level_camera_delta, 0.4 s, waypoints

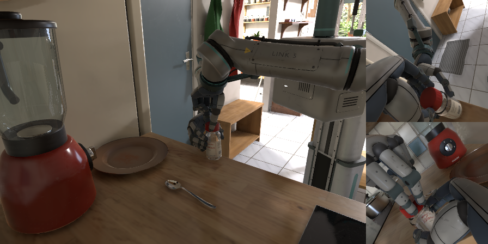R 71 286 616, 41 22 -88, -91 0 -42, 36, tips 15 21 122, 21 72 123, 5 72 124, -13 71 120, -28 67 108. L 74 242 615, 0 100 0, 13 0 -99, 29, tips 5 -25 121, 24 -68 123, 6 -70 123, -8 -28 67, -17 -31 58. Camera 346, -1 36 93, 100 3 0

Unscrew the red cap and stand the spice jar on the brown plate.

R500501500500500500485t502538485i499480495m500479492r501494498l500500500 L499500499500447500486t520462482i497520494m499523490r500499498l500500500
